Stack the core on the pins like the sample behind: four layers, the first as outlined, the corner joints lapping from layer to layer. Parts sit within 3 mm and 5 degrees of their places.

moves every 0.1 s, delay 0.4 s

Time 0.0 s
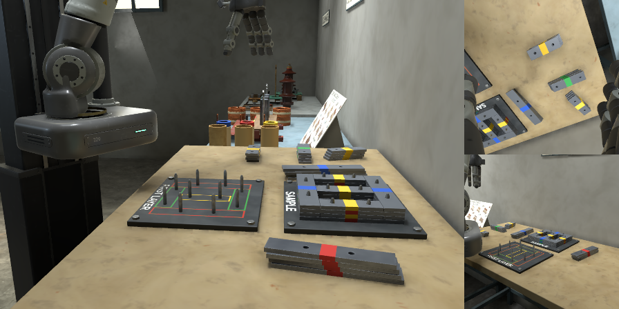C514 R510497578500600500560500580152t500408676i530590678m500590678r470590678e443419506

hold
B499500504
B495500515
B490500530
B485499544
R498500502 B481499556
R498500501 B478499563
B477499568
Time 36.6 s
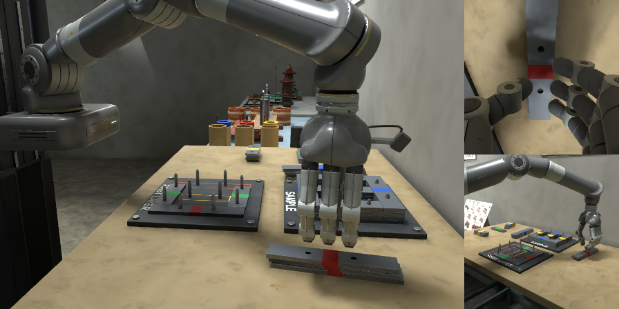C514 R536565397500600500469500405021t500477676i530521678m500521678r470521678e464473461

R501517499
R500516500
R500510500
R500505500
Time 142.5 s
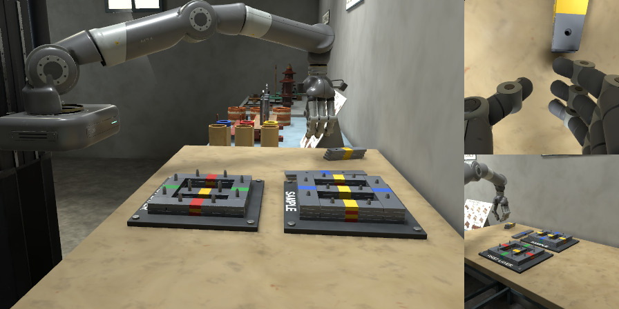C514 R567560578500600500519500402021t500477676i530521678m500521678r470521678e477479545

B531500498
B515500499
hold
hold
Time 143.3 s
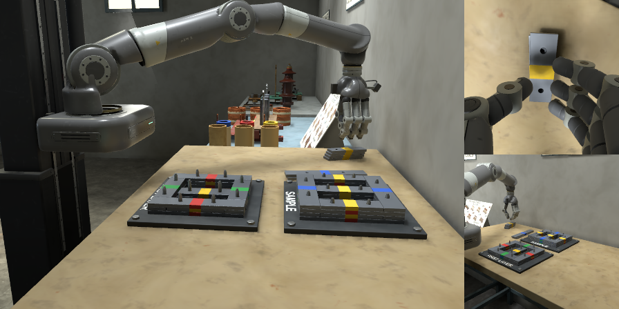C514 R591561574500600500519500402021t500477676i530521678m500521678r470521678e499479541

hold
hold
hold
R501504498
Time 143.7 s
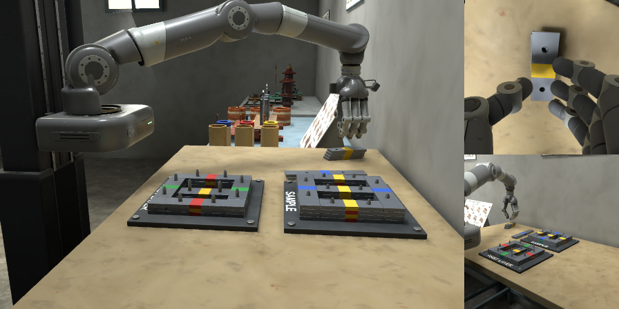C514 R591561575500600500519500402021t500477676i530521678m500521678r470521678e499479542

R503509496
R503517496
R502521498
R500519499
R500512499
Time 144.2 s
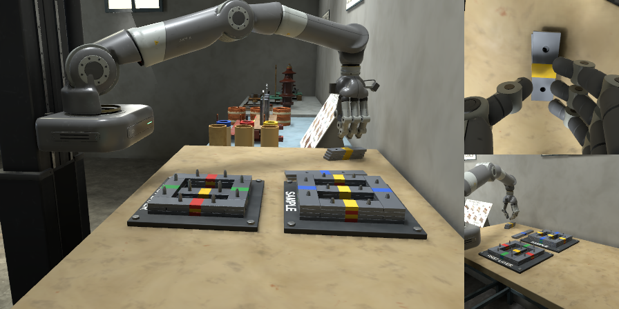C514 R591562575500600500519500402021t500477676i530521678m500521678r470521678e500480541

R500505500
hold
hold
Rt500504500i500496500m500495500r500495500
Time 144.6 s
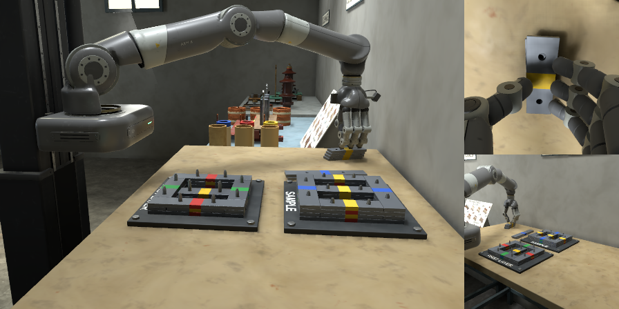C514 R592570574500600500519500402021t500477676i530521678m500521678r470521678e501483541

hold
Rt500504500i500496500r500494500
Rt500504500i500495500m500495500r500494499
R500502500t500500499i500501500m500495500r500494499
Rt500500499i500501500m500499500r500494500
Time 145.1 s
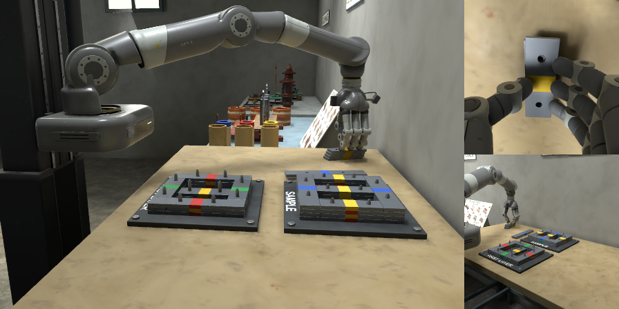C514 R592570574500600500519500402019t500478676i530520678m500520678r470520679e501483541

Rt500509497i500496498m500496498r500496498
Rt500517494i500491497m500493497r500493497
Rt500524490i500488496m500489495r500489495
hold
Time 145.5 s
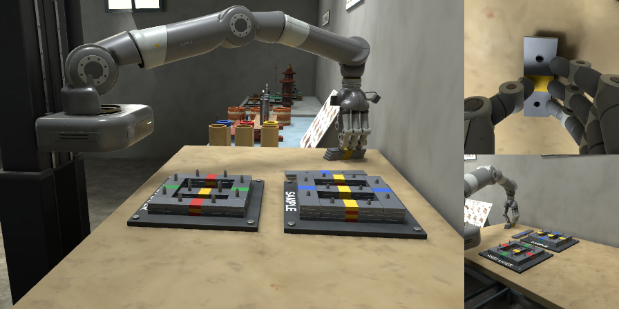C514 R592570574500600500519500402016t500477676i530518678m500516678r470515679e501483541

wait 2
R499496500
R499489500
R499477499500501500500
R496470496
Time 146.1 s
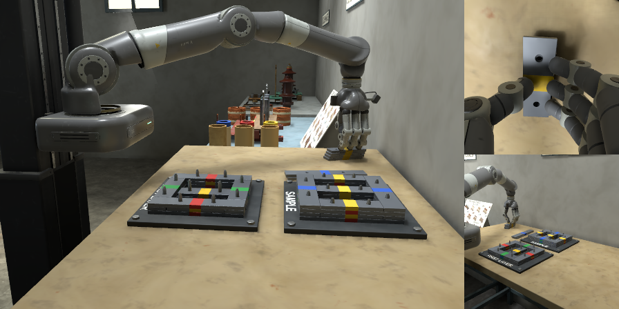C514 R592570574500600500519500402015t500478676i530517678m500517678r470516678e501483541

R489475489
R482485482500501500500
R475493475500502500500
R469497471500503500500
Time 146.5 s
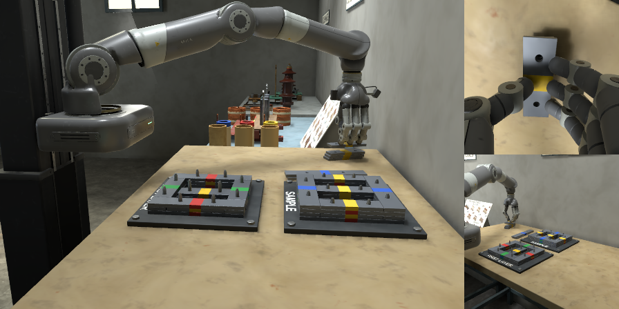C514 R591562573500600500519500402015t500478676i530517678m500517678r470516678e499478541

R465498468500503500500
R461498463500503501500
R457499459500503501500
R455499457500504501500
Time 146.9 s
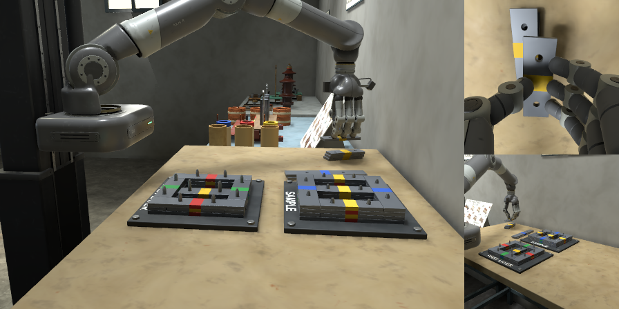C514 R581559563500600500516500401015t500478676i530517678m500517678r470516678e491458536

R455499457499504501500
R455499457499503501500
R455499458500503501500
R455499457500504501500
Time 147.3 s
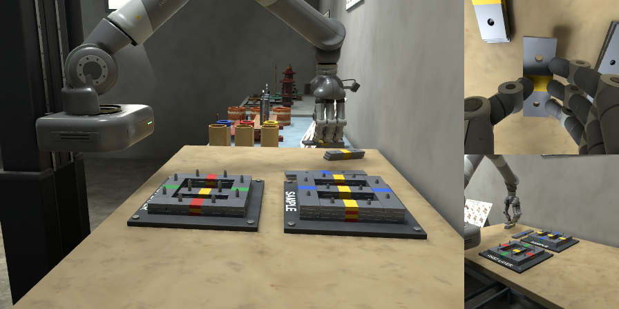C514 R562559546501600501511501401015t500478676i530517678m500517678r470516678e478439527

R455499457500504501500
R455499457499503501500
R456499458499503501500
R456499458500504501500
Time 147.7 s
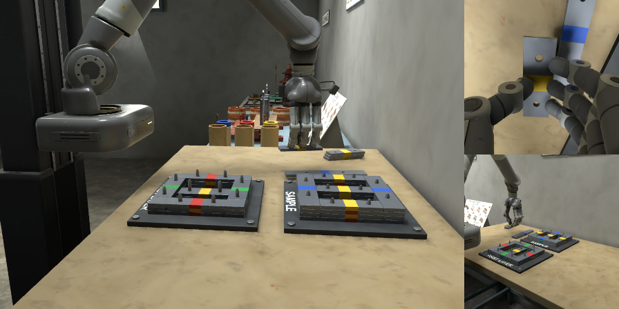C514 R542559527501600501505501400015t500478676i530517678m500517678r470516678e465427519

R456499457500504501500
R455499457500504501500
R455499458499503501500
R456499458499503501500
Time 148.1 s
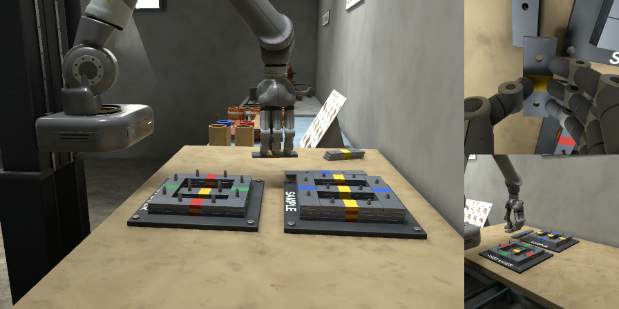C514 R522559509501600501500501400015t500478676i530517678m500517678r470516678e451420511

R457499458500504501500
R459499460500504501500
R464499465499503501500
R472499473499502501500
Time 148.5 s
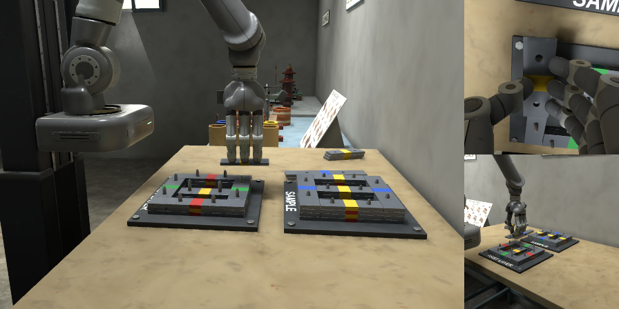C514 R501559490501600500494500400015t500478676i530517678m500517678r470516678e438415506

R482501482
R491504490
R498504496
R500502499
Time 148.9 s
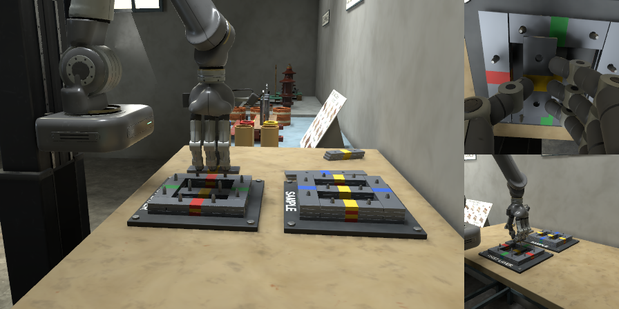C514 R485559475501600501490501401015t500478676i530517678m500517678r470516678e429413502

hold
hold
hold
R500500500500501500500
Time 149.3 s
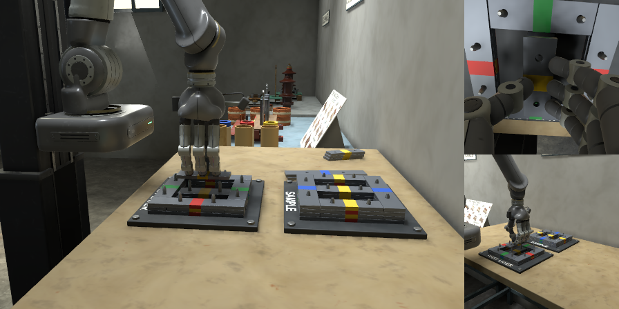C514 R483561472500600500489500401015t500478676i530517678m500517678r470516678e430413502

R500502500
R500505500
R500507500
R500509500
R500511500
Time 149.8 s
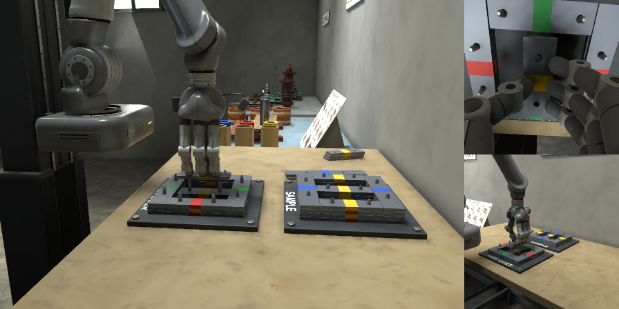C514 R483561472500600500489500401015t500478676i530517678m500517678r470516678e430413502

R500511500
R500510500
R500507501
R500504500
